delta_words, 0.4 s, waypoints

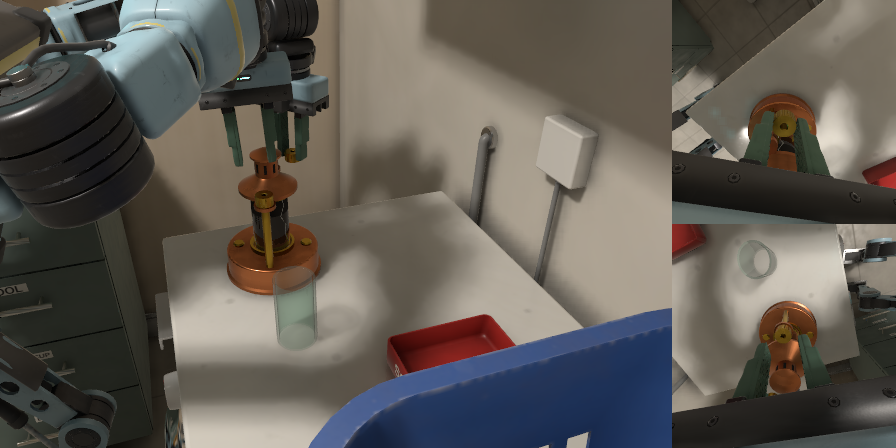R -108 301 665, 5 100 2, -98 5 -18, 32. L -73 368 825, -1 100 0, 87 1 -50, 24. Base. Camera 537, 0 52 85, 100 1 0

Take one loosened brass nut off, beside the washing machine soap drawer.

R right 10 away 14 tipnear 1 cw 5 tipleft 3 L right 32 down 57 away 27 cw 44 close 11 B500500500
